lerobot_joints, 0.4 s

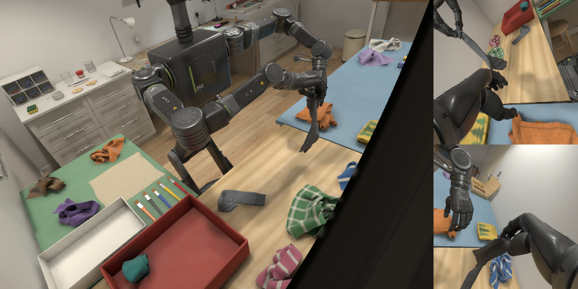R joints 86 14 -83 100 53 -42 37, 446 184 1116, 20 37 -91, 42 80 42, 0, tips 16 44 121, 22 59 125, 4 58 124, -13 55 122, -28 57 110. L joints 82 90 -97 110 121 -50 -62, 347 350 968, 3 -7 -100, -40 91 -7, 60, tips 15 -9 124, 21 -84 125, 4 -84 125, -13 -85 122, -28 -87 109. Torso joints 358. Base. Camera 843 -561 1619, -63 44 -64, 68 72 -17
{"right_j1.pos": 85.6, "right_j2.pos": 13.5, "right_j3.pos": -82.9, "right_j4.pos": 100.1, "right_j5.pos": 53.5, "right_j6.pos": -41.7, "right_j7.pos": 37.3, "right_grip.pos": 0, "right_thumb_x.pos": 16.3, "right_thumb_y.pos": 44.4, "right_thumb_z.pos": 121.2, "right_index_x.pos": 21.5, "right_index_y.pos": 58.7, "right_index_z.pos": 124.9, "right_middle_x.pos": 4.1, "right_middle_y.pos": 57.5, "right_middle_z.pos": 124.1, "right_ring_x.pos": -12.7, "right_ring_y.pos": 54.9, "right_ring_z.pos": 121.7, "right_little_x.pos": -28.0, "right_little_y.pos": 57.0, "right_little_z.pos": 109.6, "left_j1.pos": 81.8, "left_j2.pos": 89.6, "left_j3.pos": -96.9, "left_j4.pos": 110.4, "left_j5.pos": 121.4, "left_j6.pos": -50.1, "left_j7.pos": -62.4, "left_grip.pos": 63, "left_thumb_x.pos": 15.1, "left_thumb_y.pos": -9.1, "left_thumb_z.pos": 124.2, "left_index_x.pos": 21.0, "left_index_y.pos": -84.1, "left_index_z.pos": 125.3, "left_middle_x.pos": 3.9, "left_middle_y.pos": -84.2, "left_middle_z.pos": 125.4, "left_ring_x.pos": -12.7, "left_ring_y.pos": -85.3, "left_ring_z.pos": 121.9, "left_little_x.pos": -28.0, "left_little_y.pos": -86.9, "left_little_z.pos": 109.0, "t1.pos": 358.4, "forward.pos": 0.0, "left.pos": 0.0, "turn_left.pos": 0.0}

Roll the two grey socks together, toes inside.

{"right_j1.pos": 85.6, "right_j2.pos": 13.5, "right_j3.pos": -82.9, "right_j4.pos": 100.1, "right_j5.pos": 53.5, "right_j6.pos": -41.7, "right_j7.pos": 37.3, "right_grip.pos": 0, "right_thumb_x.pos": 16.8, "right_thumb_y.pos": 50.7, "right_thumb_z.pos": 118.6, "right_index_x.pos": 20.9, "right_index_y.pos": 52.3, "right_index_z.pos": 122.5, "right_middle_x.pos": 4.2, "right_middle_y.pos": 56.2, "right_middle_z.pos": 123.5, "right_ring_x.pos": -12.7, "right_ring_y.pos": 54.9, "right_ring_z.pos": 121.7, "right_little_x.pos": -27.9, "right_little_y.pos": 57.2, "right_little_z.pos": 109.6, "left_j1.pos": 81.8, "left_j2.pos": 89.6, "left_j3.pos": -96.9, "left_j4.pos": 110.4, "left_j5.pos": 121.4, "left_j6.pos": -50.1, "left_j7.pos": -62.4, "left_grip.pos": 62, "left_thumb_x.pos": 15.1, "left_thumb_y.pos": -9.2, "left_thumb_z.pos": 124.2, "left_index_x.pos": 21.0, "left_index_y.pos": -83.9, "left_index_z.pos": 125.3, "left_middle_x.pos": 3.9, "left_middle_y.pos": -84.1, "left_middle_z.pos": 125.4, "left_ring_x.pos": -12.7, "left_ring_y.pos": -85.1, "left_ring_z.pos": 121.9, "left_little_x.pos": -28.0, "left_little_y.pos": -86.8, "left_little_z.pos": 109.1, "t1.pos": 358.4, "forward.pos": -0.1, "left.pos": 0.0, "turn_left.pos": 0.0}
